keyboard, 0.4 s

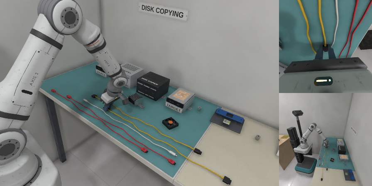R -128 621 802, -27 94 21, -61 0 -79, 16. Base. Camera 637, 4 54 84, 100 -7 0

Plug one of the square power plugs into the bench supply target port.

> d10 r41 s5 e3 x16
